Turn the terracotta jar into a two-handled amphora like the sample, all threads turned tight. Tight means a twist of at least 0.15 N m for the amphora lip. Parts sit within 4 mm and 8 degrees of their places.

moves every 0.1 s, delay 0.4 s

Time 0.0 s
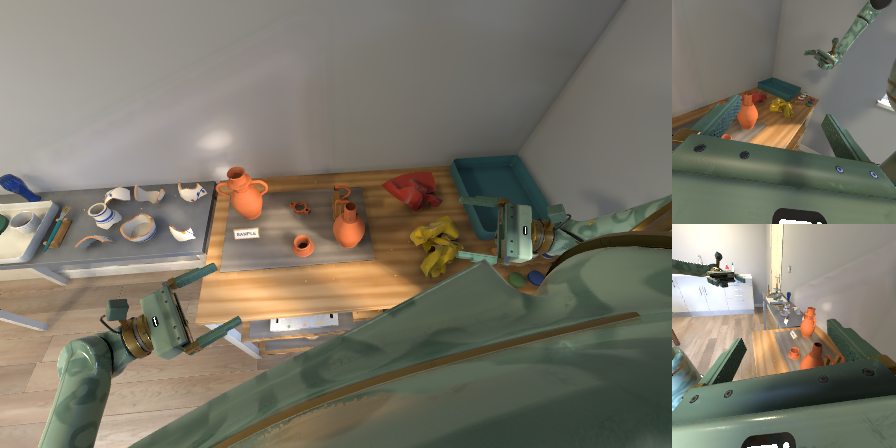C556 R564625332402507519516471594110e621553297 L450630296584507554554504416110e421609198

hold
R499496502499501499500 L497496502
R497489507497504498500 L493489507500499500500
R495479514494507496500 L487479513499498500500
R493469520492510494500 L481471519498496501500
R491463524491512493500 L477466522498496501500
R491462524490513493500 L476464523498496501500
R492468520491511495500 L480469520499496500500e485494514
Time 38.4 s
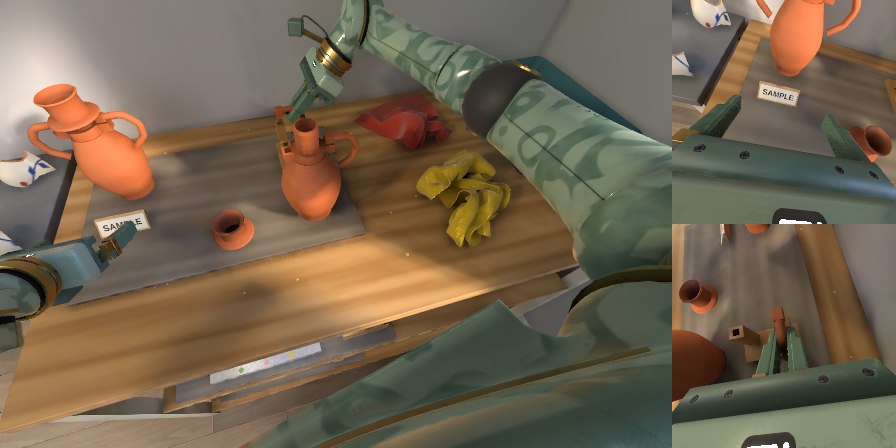C556 R475594383435575484476499597011e554554333 L404597307476557579596500529109e375564204

R468475532501533500500
R463473524501533500500
R461472516500533500500
R462472506500533499500
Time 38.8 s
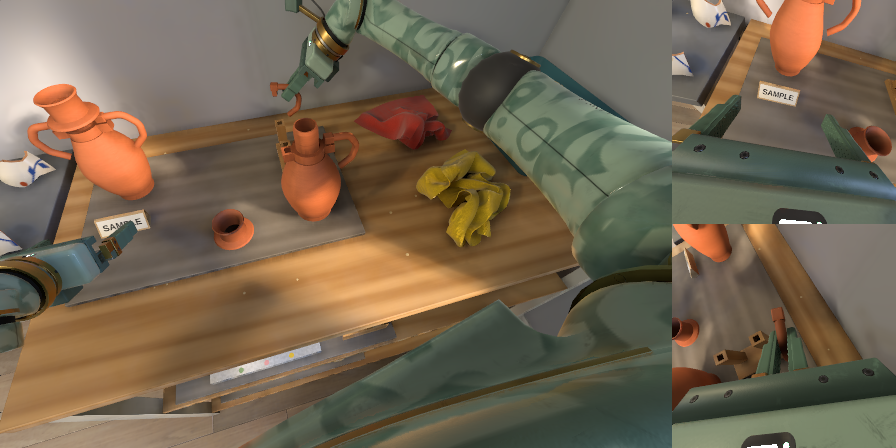C556 R472589395433575504505500600011e550551334 L404597307476557579596500529109e375564204

R465473498500533499500
R470475489501533499500
R476478481501533500500
R483481475500533500500e473476487
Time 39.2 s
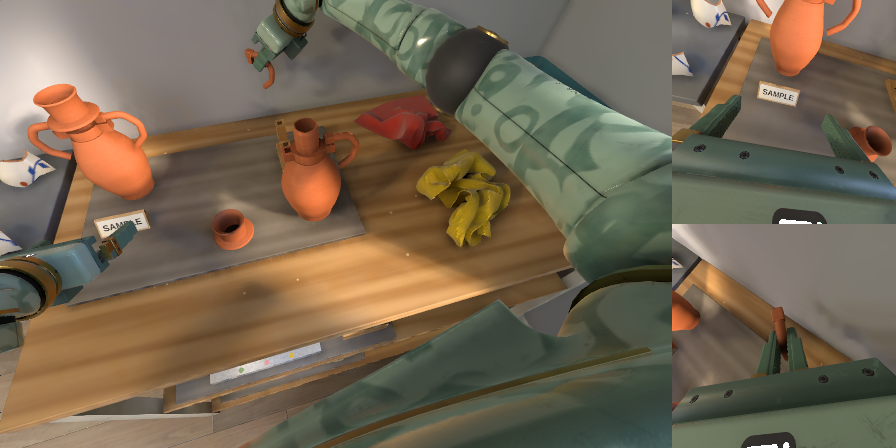C556 R456577406444575536554501584011e533542332 L404597307476557579596500529109e375564204

R490484471500533500500e473471485
R497486467500533500500e474469484
R502490463499533500500e475472481
R508493461499533500500
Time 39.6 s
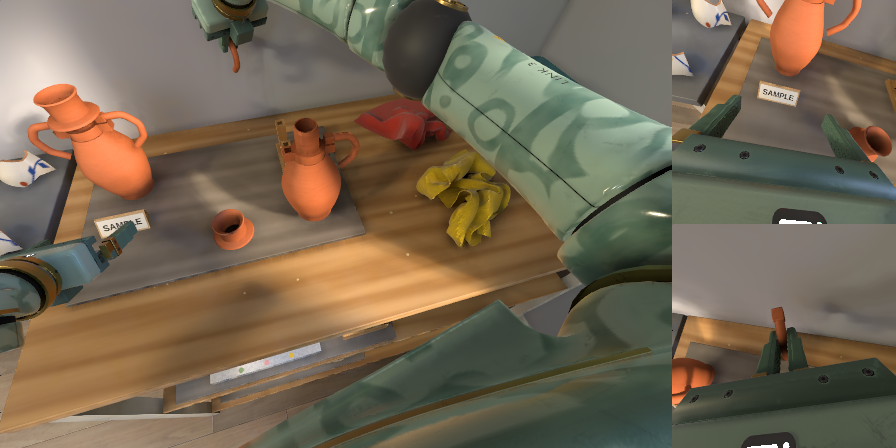C556 R444568400466575557586500551011e520534327 L404597307476557579596500529109e375564204

R512495459499533500500
R516498456499533500500
R520501455498533500500
R523504454498533500500
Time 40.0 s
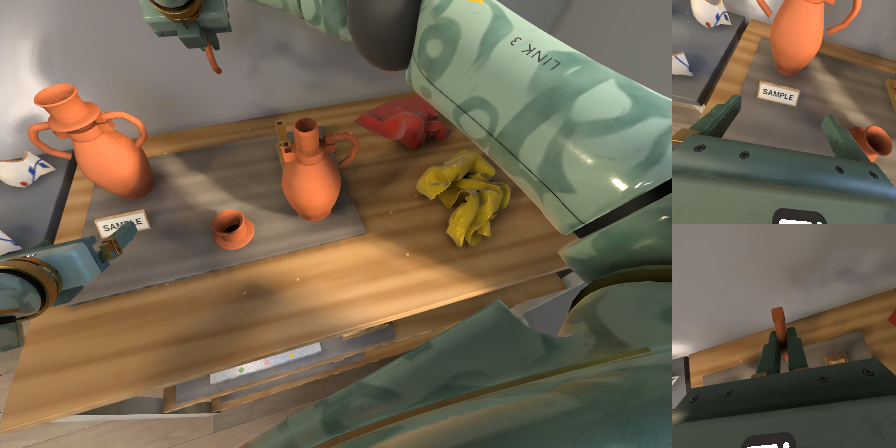C556 R443563389491575566599501512011e513524322 L404597307476557579596500529109e375564204

R526506453498533500500
R529508452498533500500
R532509452498533500500
R534513452498533500500e504490501
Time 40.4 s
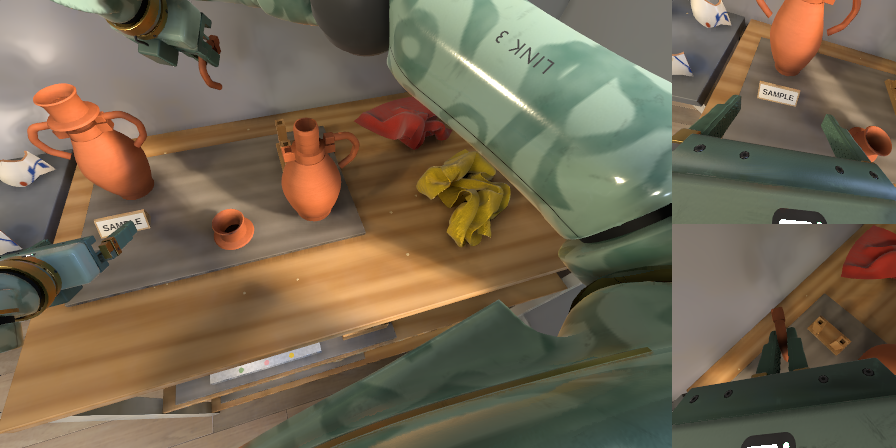C556 R450562370525575562592502461011e505518315 L404597307476557579596500529109e375564204

R535515453498532500500e508490504
R532517459498528500500e510496508
R527517467498523500500e511501510
R517516479498514500500e507505508
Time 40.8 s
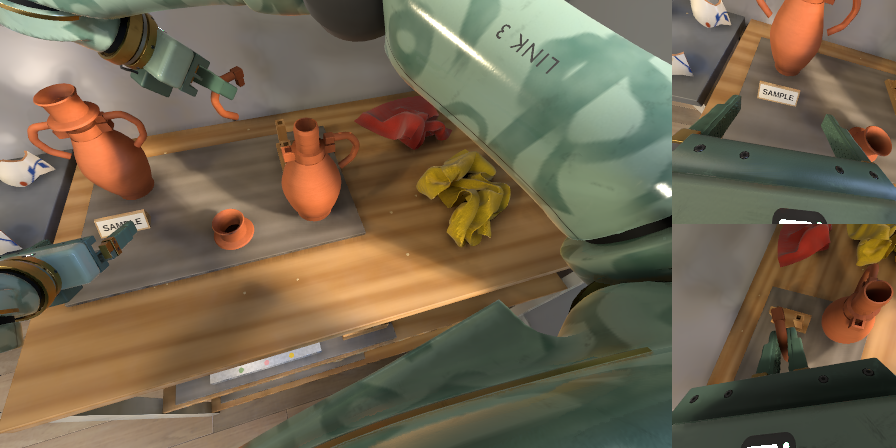C556 R462565351549575544565502424011e506513314 L404597307477557579596500529109e375564204

R508513489498507500500e504504504
R503507494e502503502
hold
hold
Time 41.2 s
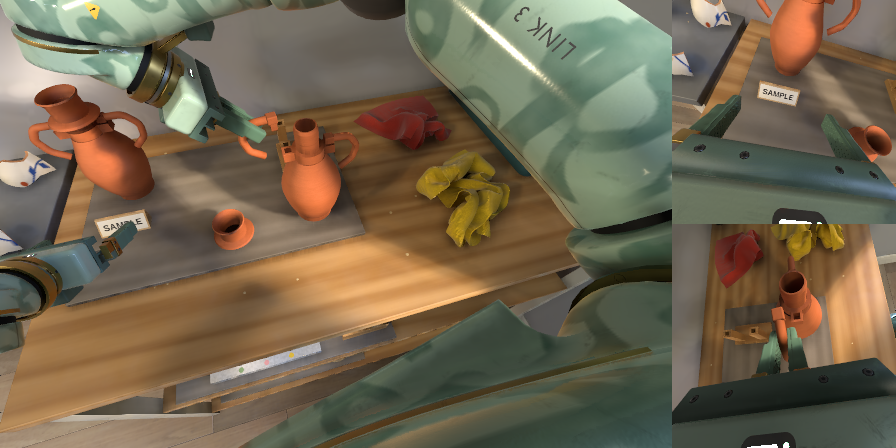C556 R474572336561576524534502406011e510513317 L404597307477557579596500529109e375564204

hold
hold
R500500500
R501501501
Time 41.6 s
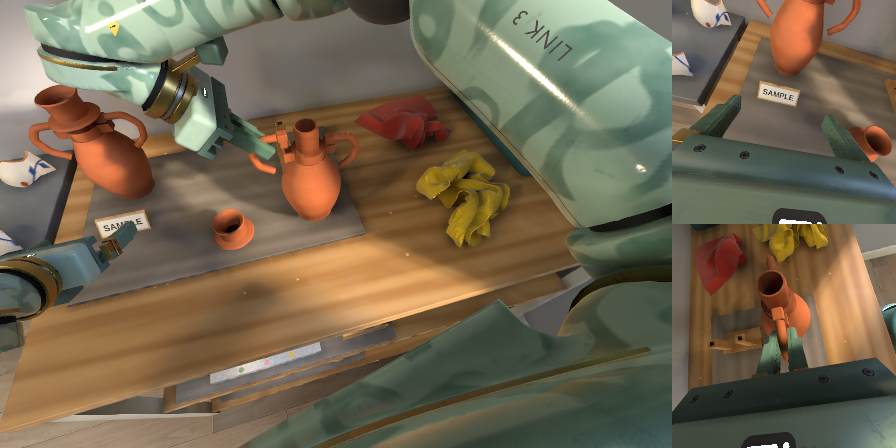C556 R475575334562576520531501405011e510514318 L404597307476557579596500529109e375564204

R503503501499501499500
R503503501
R502504501
R501504501
R501504500
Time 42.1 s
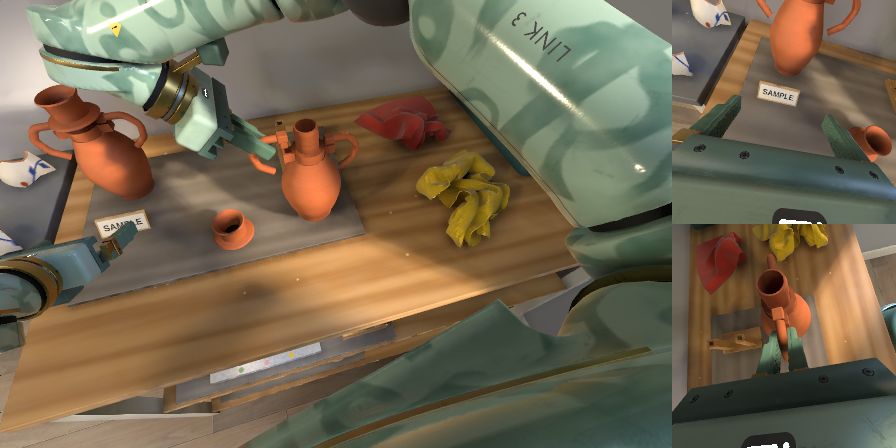C556 R475576335562576520531500405011e510514318 L404597307477557579596500529109e376564204

R501504499
R500505499
R500505500
R500505500
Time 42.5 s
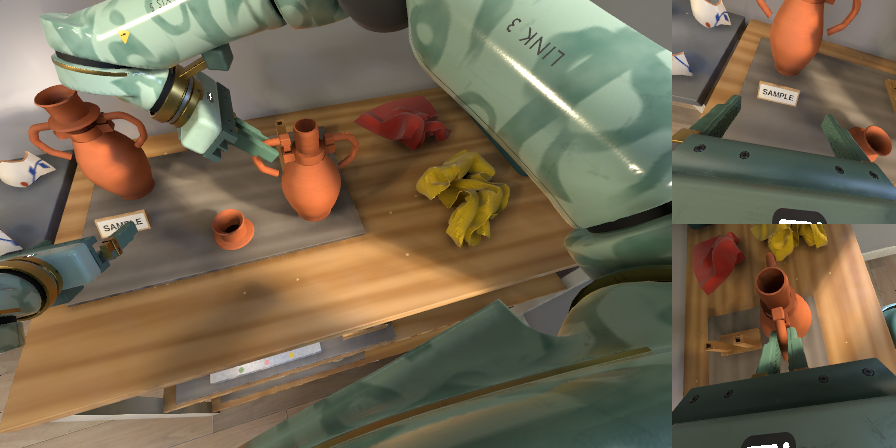C556 R476578335563576519530499405011e510516318 L404597307477557579596500529109e375564204

R501505499
R501504499
R500502500
R500501500
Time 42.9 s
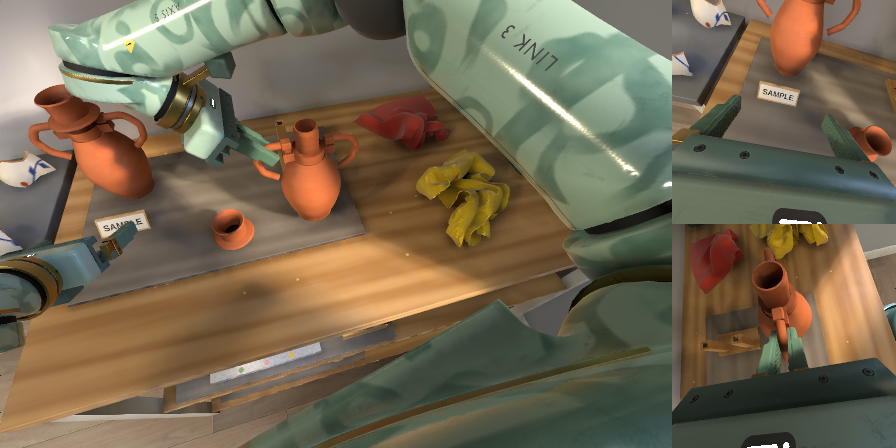C556 R476580335563576519530499405011e510517319 L404597307476557579596500529109e375564204

hold
hold
R500500500
hold
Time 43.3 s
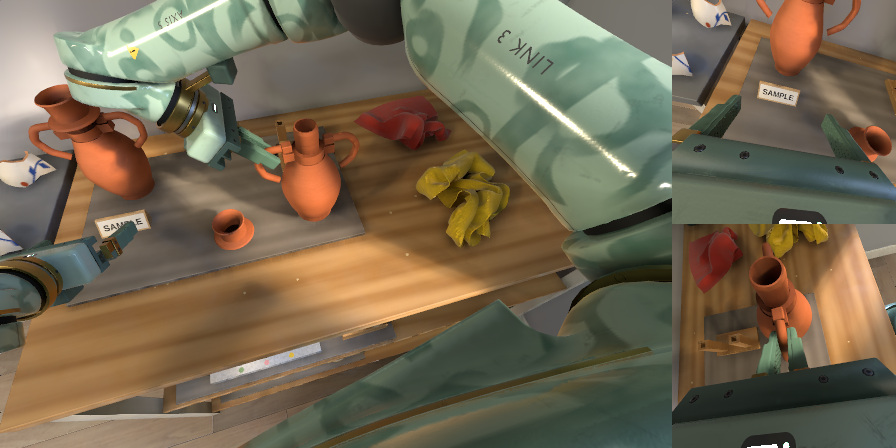C556 R476581335563575519530499404011e510518319 L404597307476557579596500529109e375564204

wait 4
R501500500500500500523
hold
hold
R500499499
hold
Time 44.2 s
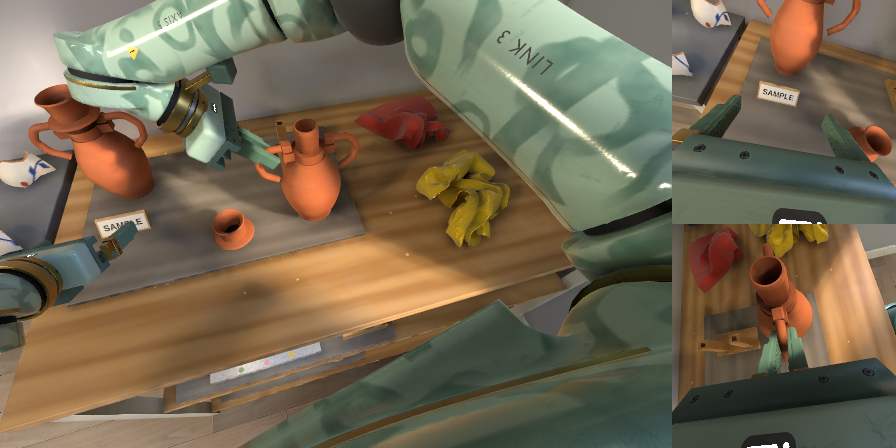C556 R476581335563575519530499405028e510518319 L404597307477557579596500529109e375564204

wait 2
R496493498
R492486497500499501500
R488482497499494503500
R487483497498488505500
R487488498496480507500
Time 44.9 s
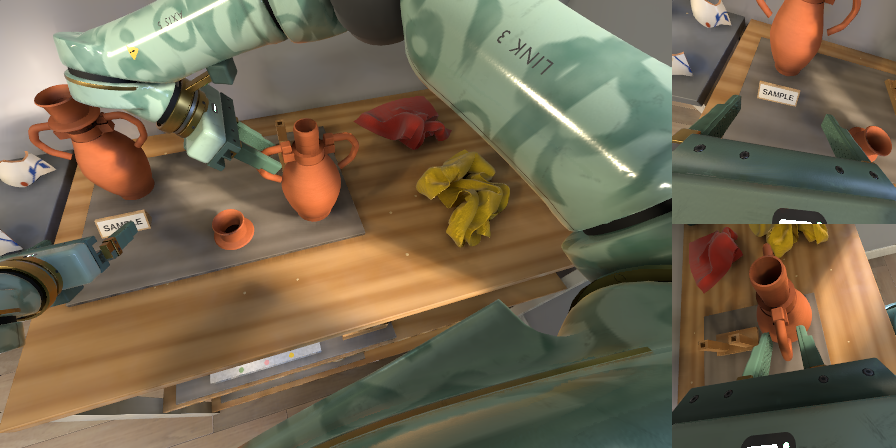C556 R476581335563575519530499405034e510518318 L404597307476557579596500529109e375564204

R486494498495474509503
R485499497494471510500
R484502496493470509508
R483505496492470508500
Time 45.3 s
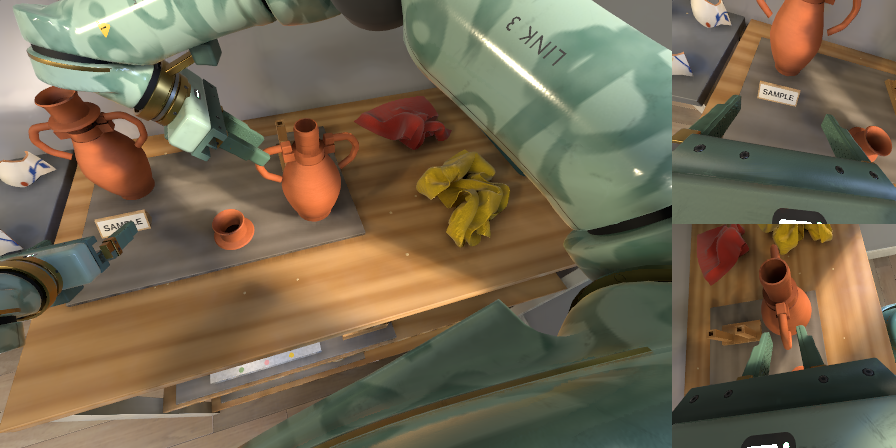C556 R472575334558578523538499407034e509514317 L404597307476557579596500529109e376564204

R482507495491471507510
R482508494491471506500
R483510493490470505509
R483512492490470504500
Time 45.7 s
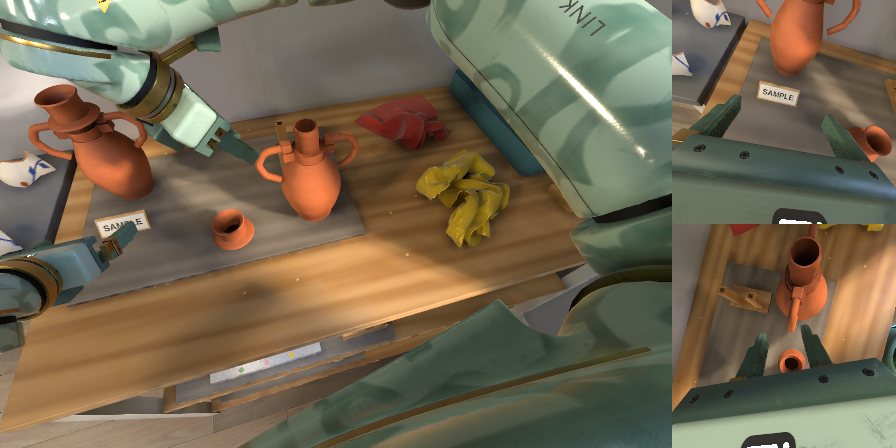C556 R465574333536587535571499429045e516512321 L404597307477557579596500529109e375564204

R484513492490470503509
R485514492490470502500
R487516492490470501511
R490518493491470500500
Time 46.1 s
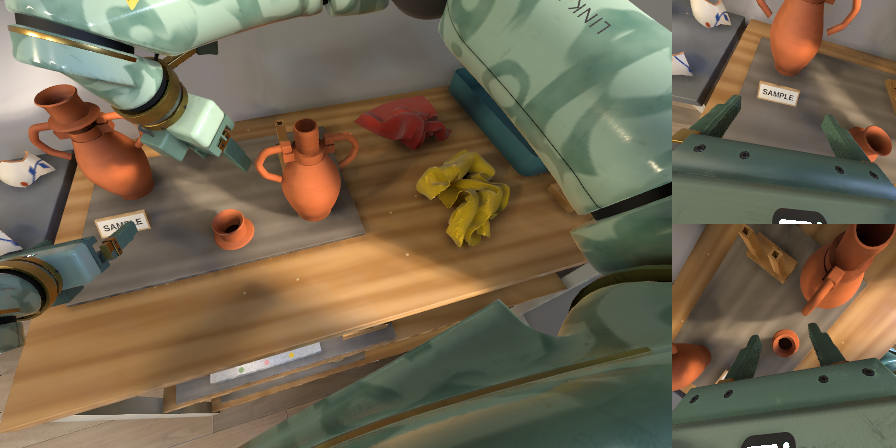C556 R457578330511594532596499471064e521518326 L404597307477557579596500529109e375564204

R492520493491470499500
R494522493491470497500
R497524493491470497500
R501527495492471496500
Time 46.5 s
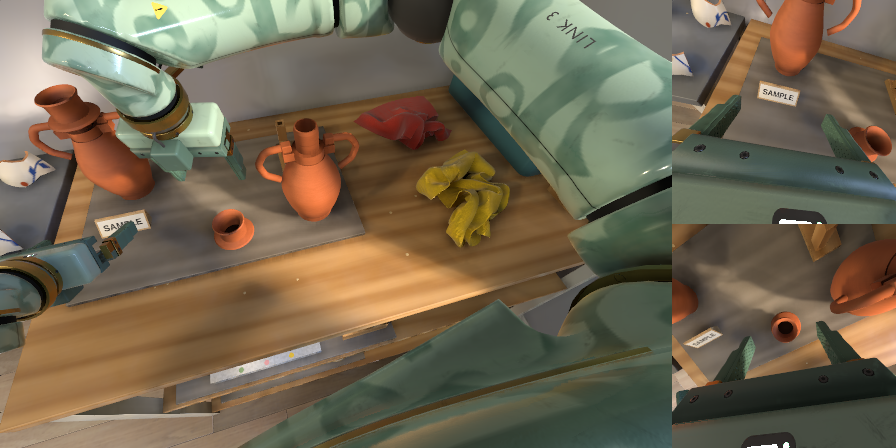C556 R451585327498598520599500514084e523524328 L404597307476557579596500529109e375564204

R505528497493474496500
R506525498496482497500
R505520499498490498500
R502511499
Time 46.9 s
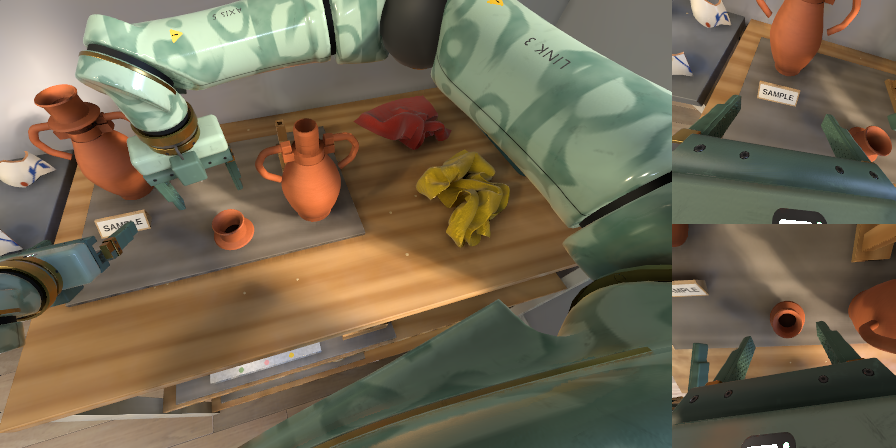C556 R449593325496600508587500550084e522529328 L404597307476557579596500529109e376564204

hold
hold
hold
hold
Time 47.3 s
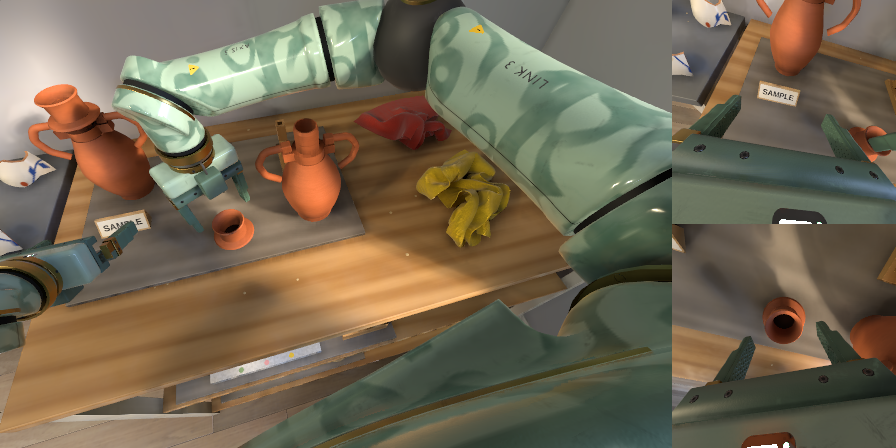C556 R450604324500600500570500572084e521534328 L404597307477557579596500529109e375564204

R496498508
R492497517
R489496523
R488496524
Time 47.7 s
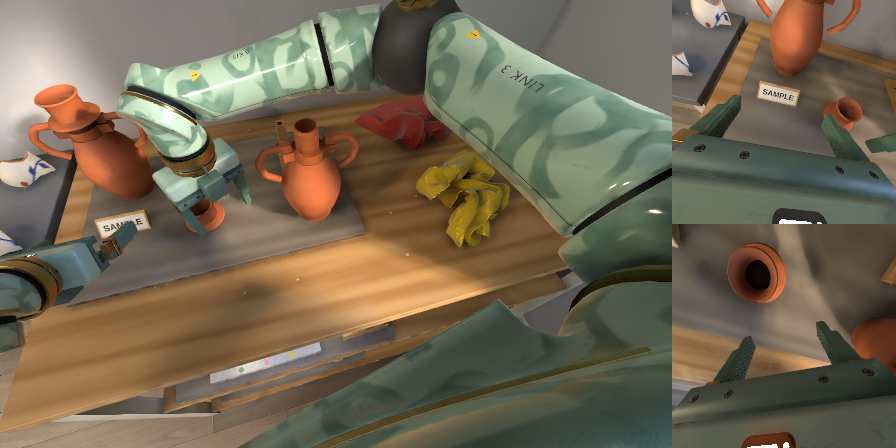C556 R450605324500600500569500572084e521535328 L404597307476557579596500529109e375564204

R484496516
R479496506
R474497498
R474499495
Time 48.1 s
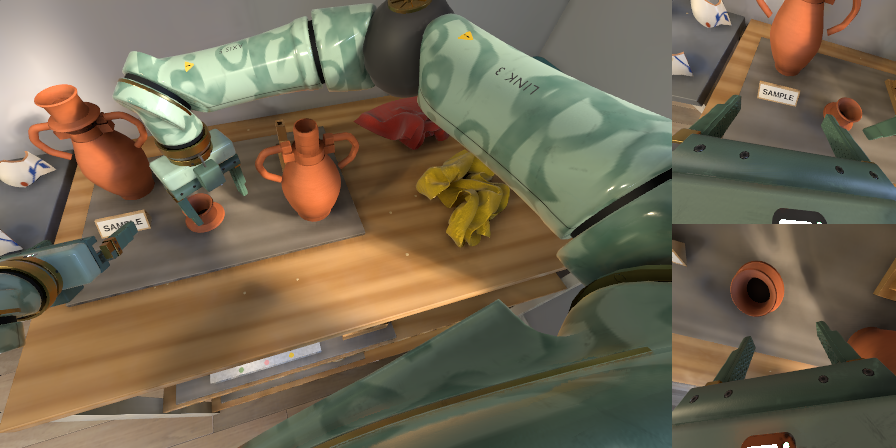C556 R448604330500600500570500572084e518535326 L404597307476557579596500529109e375564204

R483503496
R493506498
hold
hold
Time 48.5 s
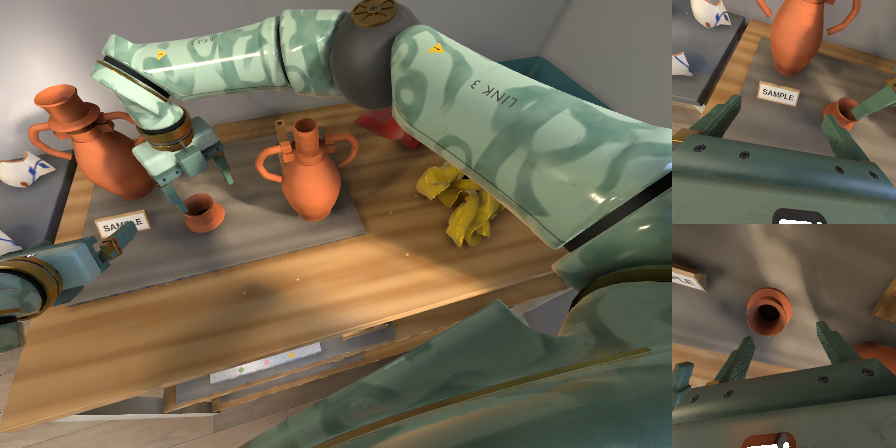C556 R439602334500600500570500572084e509535320 L404597307476557579596500529109e375564204

hold
R498508500501499501500
R497516501
R497520501
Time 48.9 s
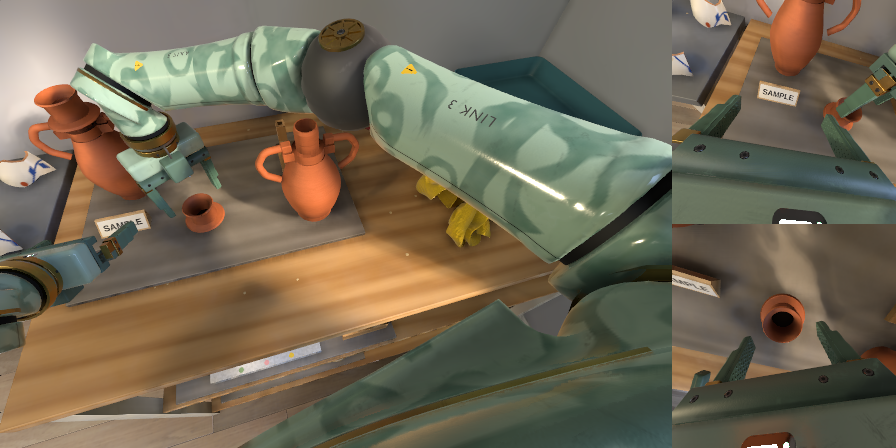C556 R435604333500600500570500572084e504537316 L404597307476557579596500529109e375564204

R499519501
R500517500
R500515500
R500509500
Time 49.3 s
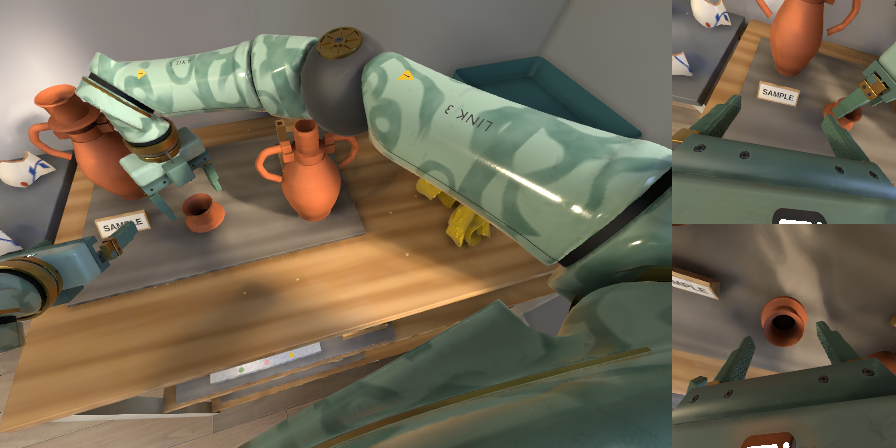C556 R434609333500600501569500572084e502541314 L404597307476557579596500529109e375564204

hold
hold
R501499499500500500460
R501499499500500500460
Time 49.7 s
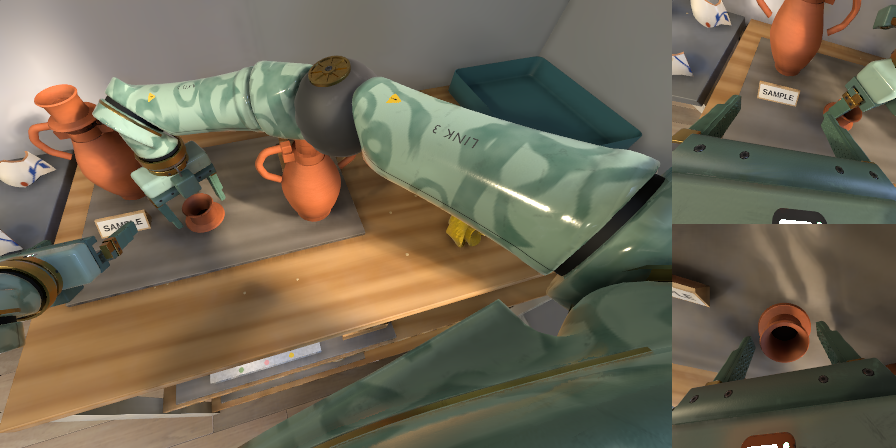C556 R433616333500600500569500572084e501545313 L404597307476557579596500529109e375564204

R500499500500500500460
R500499500500500500490
R500500500500500500490
R501500499500500500490
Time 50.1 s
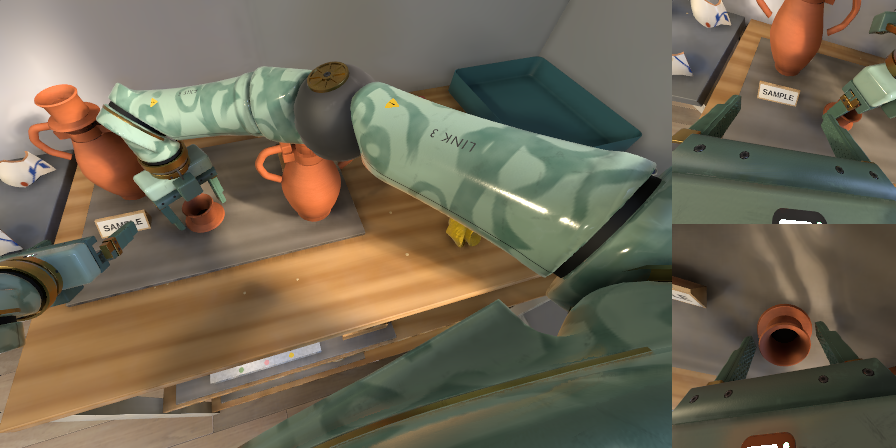C556 R433616333500600501569500572066e501545313 L404597307476557579596500529109e375564204

hold
R500499500
R500499500
hold
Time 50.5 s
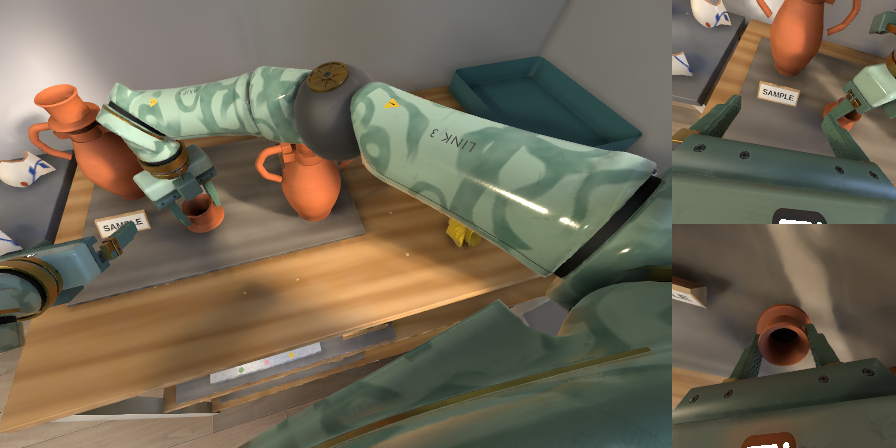C556 R433616333500600501569500572056e501545313 L404597307476557579596500529109e375564204

hold
hold
R500492500 L504499500501505500500
R501485500 L510500501501511500500
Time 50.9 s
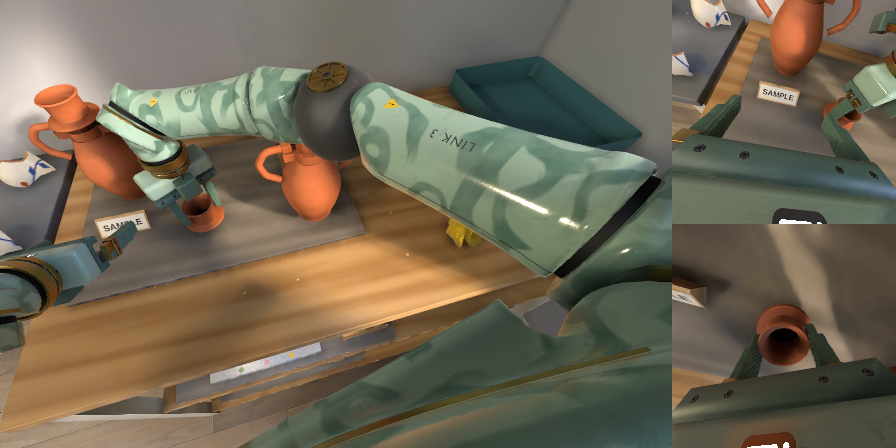C556 R433616333500600501569500573056e501545313 L404597307477557579596500529109e375564204

R506479502500499500500 L527503503501517501500
R512477505500498500500 L544506506501520501500
R520469509500495500500 L557507510502519500500
R527462512500492500500 L560507511502516500500
R531456512500490500500 L561507511502513499500
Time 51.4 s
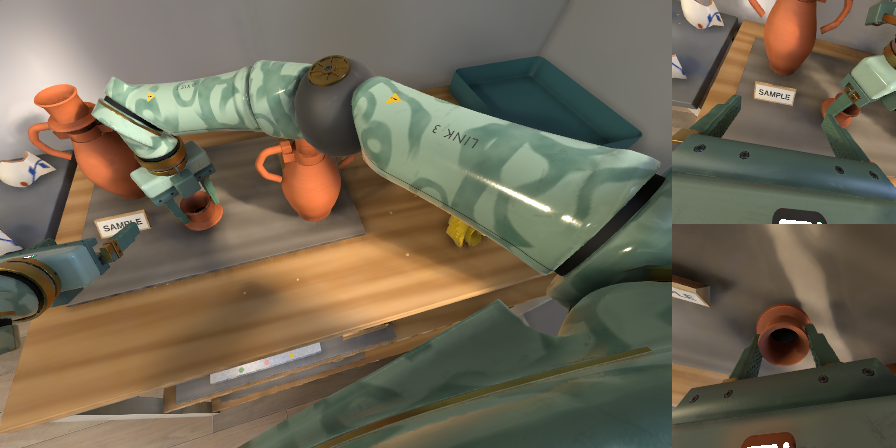C556 R433613333500600501569500572056e502543314 L406597307482557581598500522109e375563203

R532454511499488500500 L560507511502512499500
R532452508499487499500 L560507511503511499500
R531451506499485499500e532471510 L559507512503510500500
R531451502500483499500 L559507513503509500500
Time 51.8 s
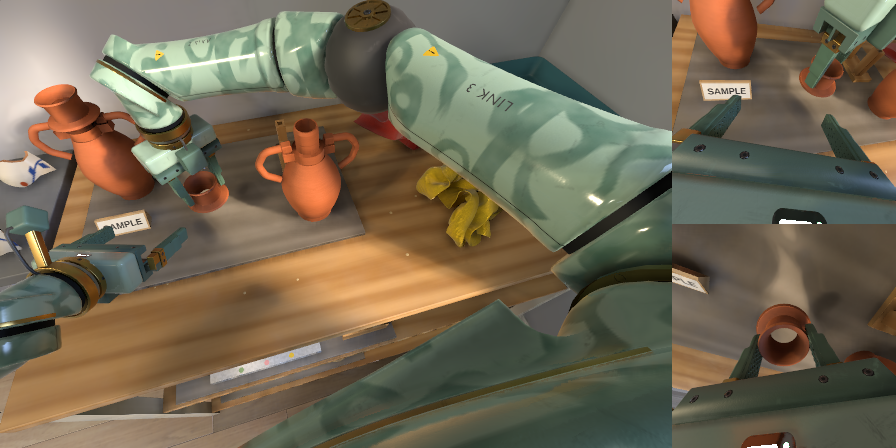C556 R441601337499600501564500577056e511534322 L427600311503555584600500496109e378568210

R532452499500481500500 L558507514502508499500
R536456495500479500500 L557509515502507499500
R541462493499478499500 L555509517503507499500
R547472495499479499500 L547511520502506499500
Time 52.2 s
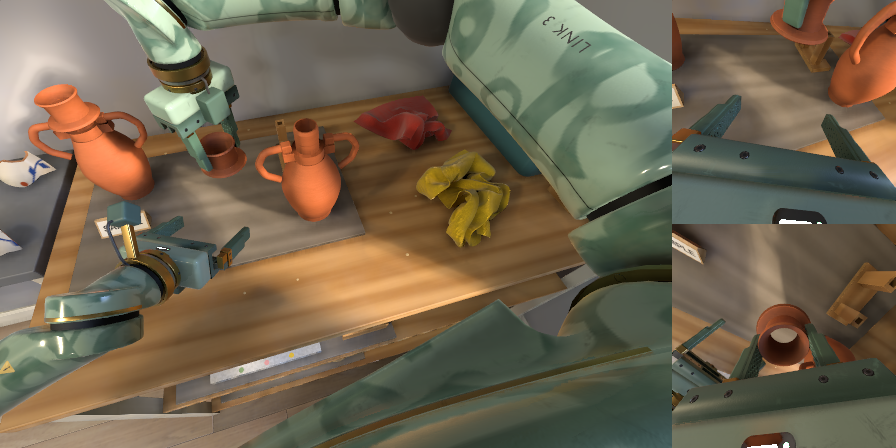C556 R454582340499600501549500587056e525521328 L451603316517552584598500480109e387578224

R551482497499481499500 L535511522501504499500
R547492499499485499500 L521511521
R538499500499489499500 L511509518501500500500
R523504501500494499500 L503506510
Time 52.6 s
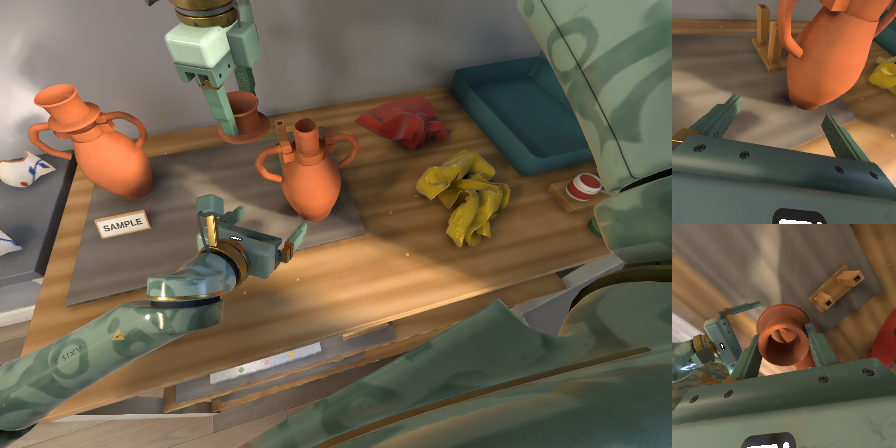C556 R470562339499600501518499598056e545508330 L478608324528548583595500469109e404587240

R511507501
hold
hold
hold
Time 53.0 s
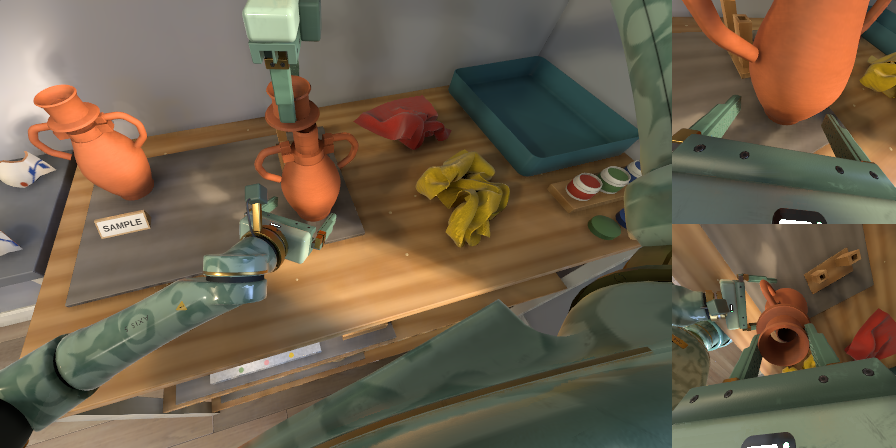C556 R486560339499600500500500600056e558506330 L486612331529547583594500467109e409588245

R500500499 L500499500
R500502499 L501500501
R499504499 L503501503
R499505500 L504501504500501500500
R499505500 L504501504
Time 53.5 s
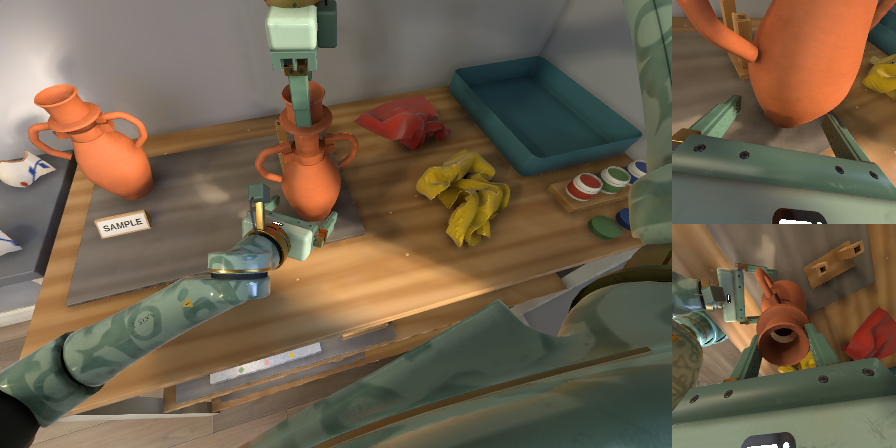C556 R489562339500600500498500600056e561507331 L486612332529547583594500467109e410588245

R500505499 L504501504
R500505499 L503502504
R500505499 L503502504
R500505499 L502502504
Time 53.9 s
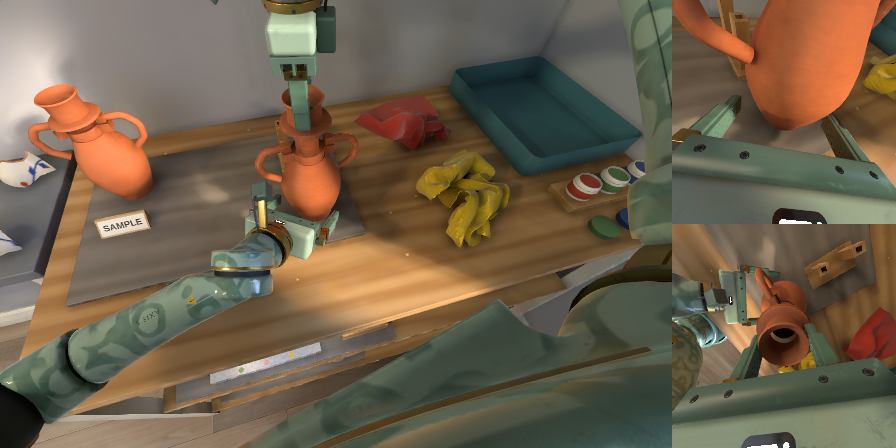C556 R489563339500600500498500600056e561508331 L487613334530547583594500466109e411588246

R500504499 L502502504
R501504500 L502502504
R500505500 L502502504
R500505500 L502501504
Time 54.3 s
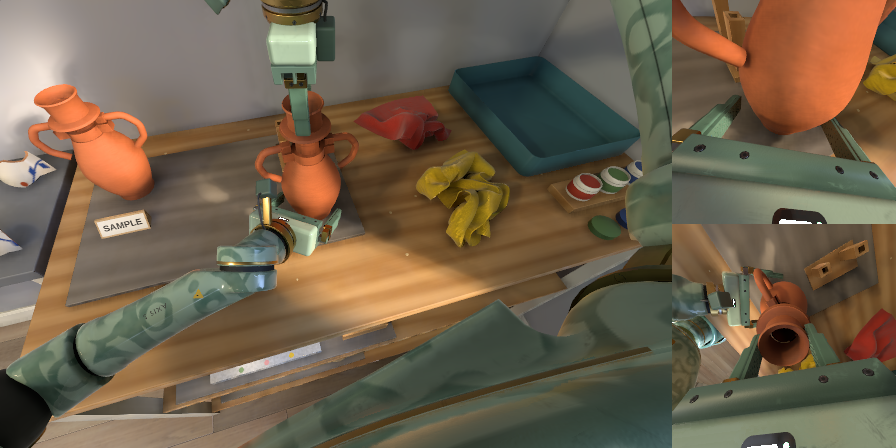C556 R489566339500600500498500600056e561510331 L488614336530547583594500466109e413588248

hold
R500499500 L500499499
R500499500 L499499498
hold
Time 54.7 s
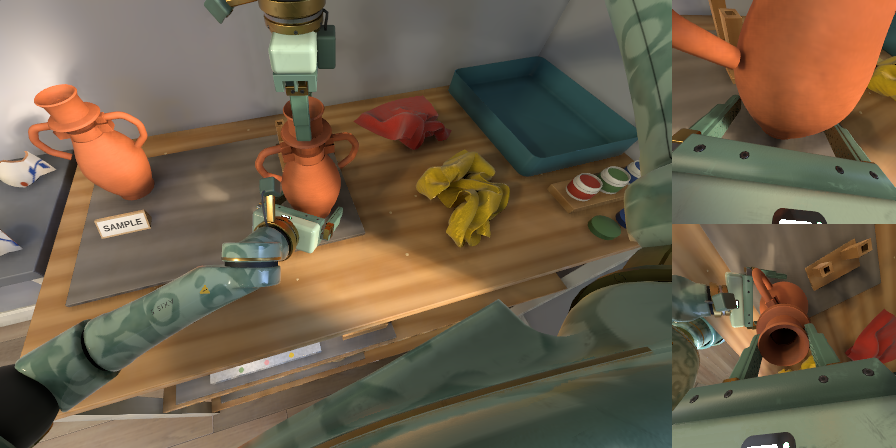C556 R489568339500600500498500600056e561511332 L489615337530547583594500466109e414588249

hold
hold
hold
R500499499500513501500 L501500501
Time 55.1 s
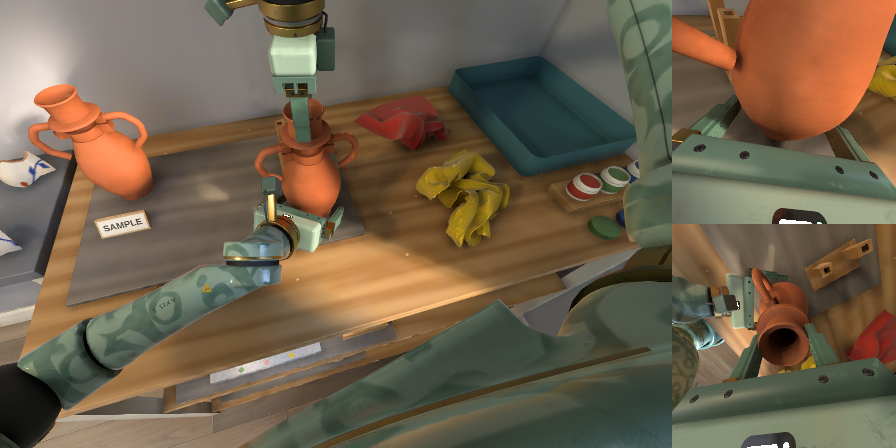C556 R489568339500600500498500600056e561511332 L489615337530547583594500466109e414588249

R501499499500527501500 L501501502500499500460
R501499499499540500500 L501501501500499500460
R500500499499548500500 L500500500500500500460
R500500499499552500500 L500500500500500500490
R500500499499553500500 L500500500500500500490
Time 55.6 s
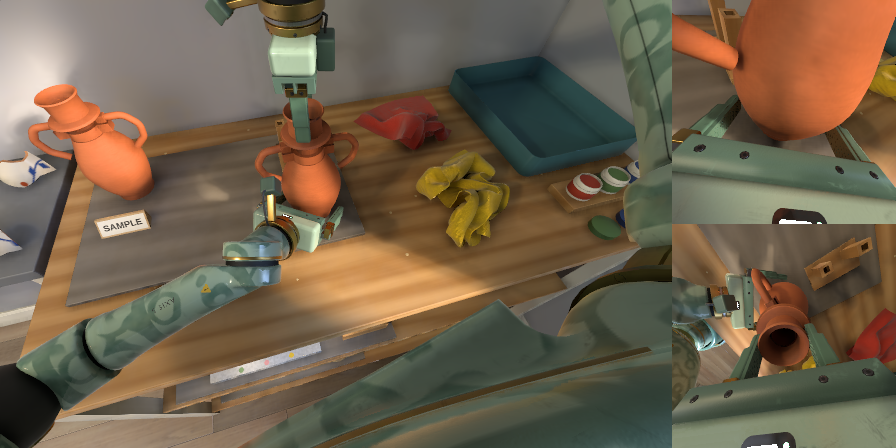C556 R489568339499600501510499599056e561511332 L489615338530547583594500466104e415588249

R501499499499553501500 L500500500500500500490
R500499499499553501500
R500500499499553500500
R500500499499553500500
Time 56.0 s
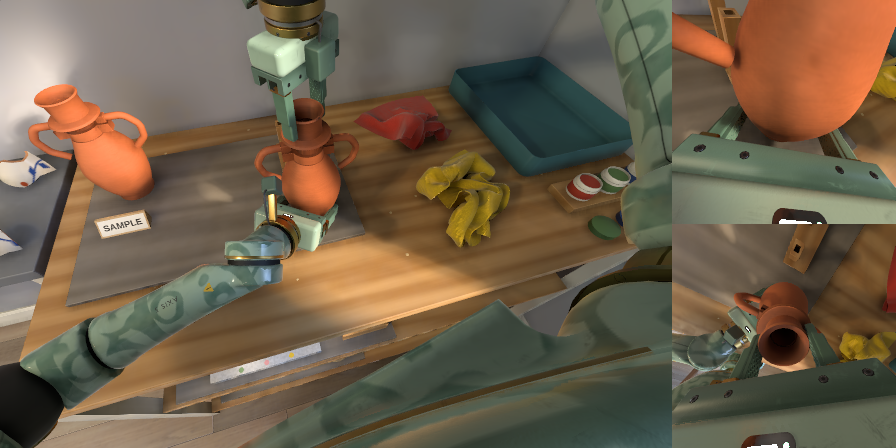C556 R489568339500600501570500571056e561514333 L489615338530547583594500467085e415588249

R500499499499553501500
R501499499499552501500
R500499499499552501500
R500500499499553500500
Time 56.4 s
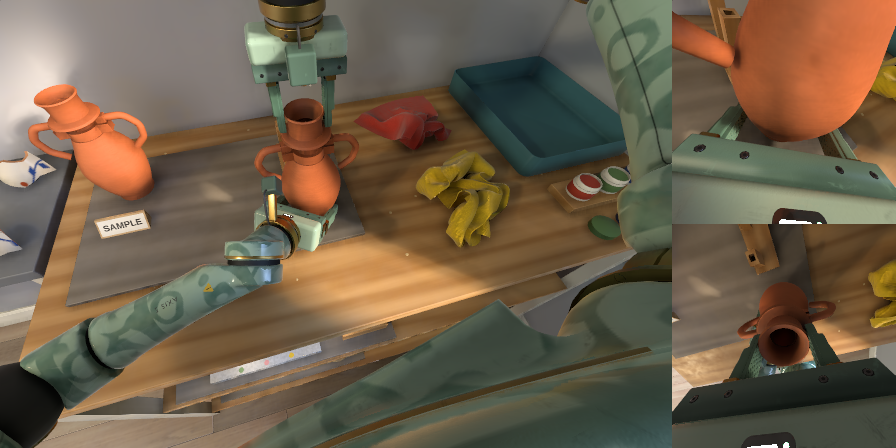C556 R489568339500600501599500512056e561516333 L489615338530547583594500466085e415588249

R500500499499553500500
R500499499499553500500
R500499499499553501500
R500499499499551500500
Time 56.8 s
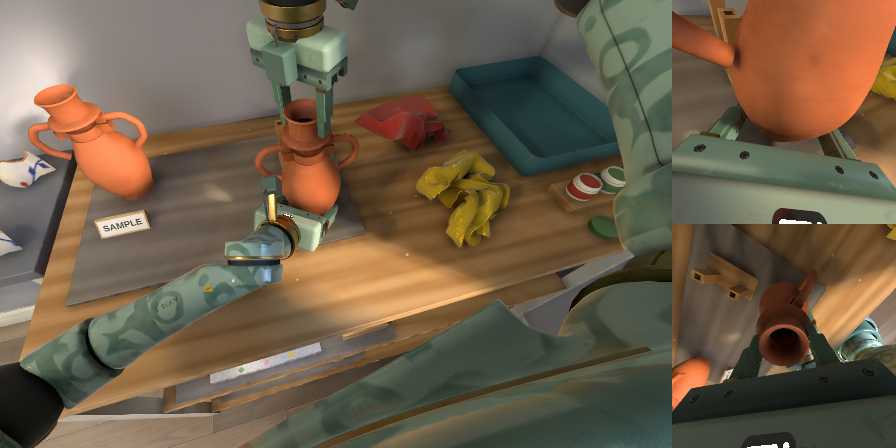C556 R489568339499600501581501441056e561519334 L489615338530547583594500466085e415588249

R500499499500542500500
R500499499500530500514
R501499499500507500500
R501499499500484500500
